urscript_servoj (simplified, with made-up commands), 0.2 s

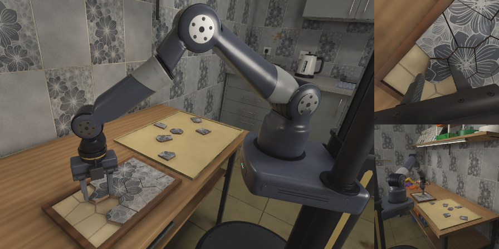R joints -25 68 60 0 53 75, 582 239 32, 0 -1 -100, -77 -64 1, 54. Torso joints 525. Base. Camera 277 659 479, 14 -90 -41, -98 -19 8
servoj([-0.4289, 1.1860, 1.0393, -0.0033, 0.9217, 1.3028])
rq_move(129)
set_torso([0.525])
set_base([0.000, 0.000, 0.0000])

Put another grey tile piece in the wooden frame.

servoj([-0.4287, 1.1869, 1.0375, -0.0037, 0.9232, 1.3028])
rq_move(98)
